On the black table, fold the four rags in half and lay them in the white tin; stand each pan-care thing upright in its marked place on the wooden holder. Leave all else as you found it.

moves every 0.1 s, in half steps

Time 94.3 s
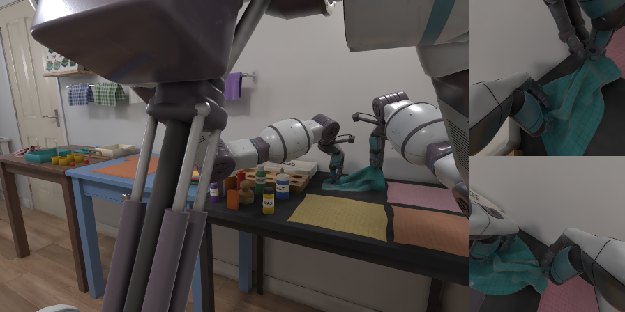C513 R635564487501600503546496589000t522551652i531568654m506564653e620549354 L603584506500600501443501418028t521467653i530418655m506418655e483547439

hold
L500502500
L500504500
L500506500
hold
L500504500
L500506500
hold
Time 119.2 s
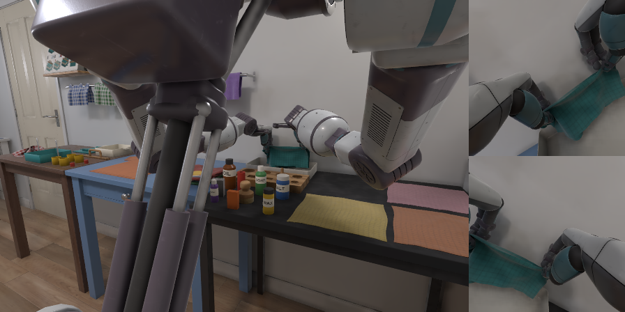C513 R582557550522588543540452578000t522551652i531568654m506564653e588538395 L541562571524588541455548425000t521455654i531437655m506439655e436541448

R492524486494500503500 L492520486494500503500
R490520482493500504500 L490518482492500506500
R490522479490500504500 L490520479492500506500
R490520479490500504500e506504494 L492518480492500506500
R490522479490500504500 L490520479489500506500
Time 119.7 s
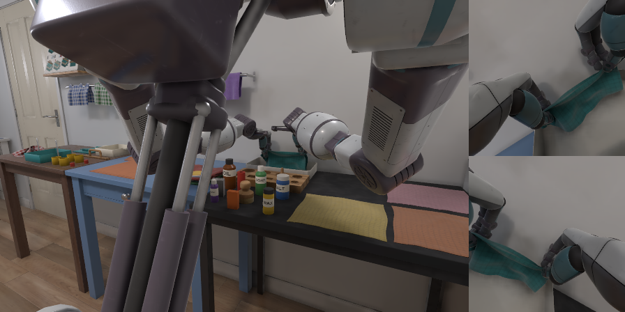C513 R579564544518592536542460582000t522551652i531568654m506564653e588540393 L538568565520592535453540421000t521455654i531437655m506439655e434542447

R492520480490500504500 L490516482489500506500
R492520480489500506500 L490518482492500506500
R489520480490500507500 L490518482492500506500
R490520479490500504500 L490516482492500506500
R490520479490500504500 L490512482489500506500
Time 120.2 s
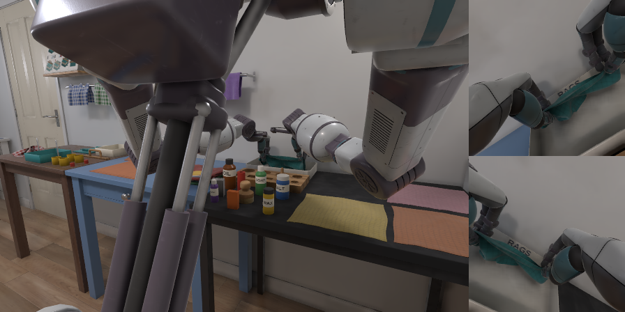C513 R576569539514595528543469585000t522551652i531568654m506564653e588542391 L535573560515595527451531418000t521455654i531437655m506439655e431542446

R490518479490500504500 L492514480489500506500
R489516480490500504500 L493512482492500506500
R490516479490500504500 L492514483492500506500
R490514479489500506500 L492512483490500504500
R490514479489500506500 L492512483489500506500
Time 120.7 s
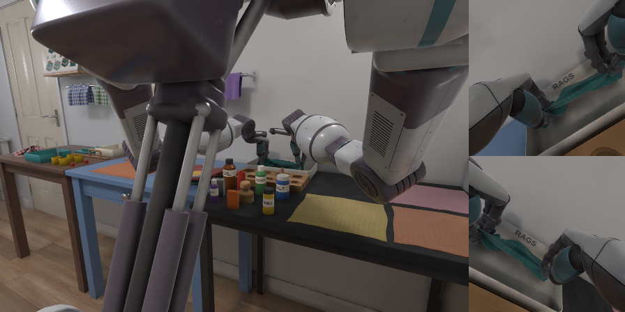C513 R573573533510598519544479587000t522551652i531568654m506564653e587544390 L533577555511598519450522416000t521455654i531437655m506438655e430542446

R489512480492500506500 L492512483490502507500
R489512480493502504500 L492510486493502504500
R492510483493500504500e503500497 L493508487493500504500
R494506489494500503500e506496500 L494506492
R499504493496500501500 L497504494496500501500
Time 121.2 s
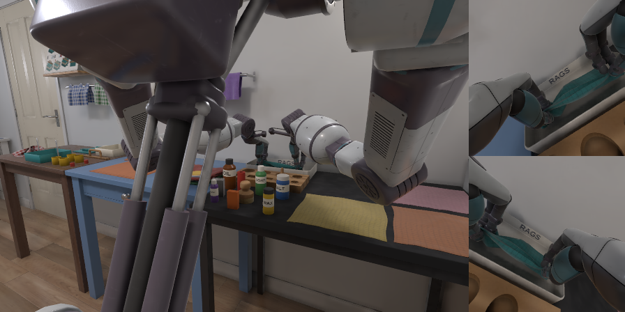C513 R571576528507599513545485588000t522551652i531568654m506564653e588545388 L531579551507599513449515415000t521455654i531437655m506438655e429541446

hold
L500498500499500501500
hold
hold
hold
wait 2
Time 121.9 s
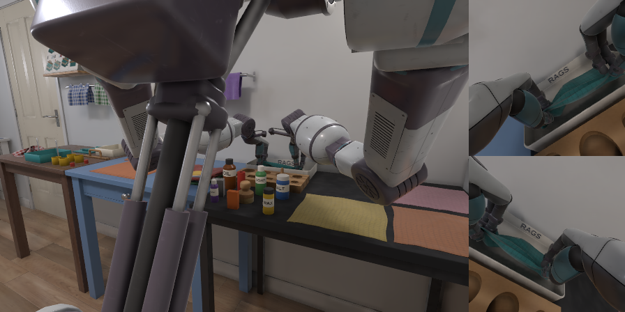C513 R570576528507599513545486588000t522551652i531568654m506564653e587545388 L531579551507599512449513415000t521455654i531437655m506438655e429541447

R500492500 L500494500
R500484500499500501500 L500486500
R501474501 L500476500
R501468501497500500500 L500470500499500501500
R500460503497500500500 L500460500496500501500e497480517
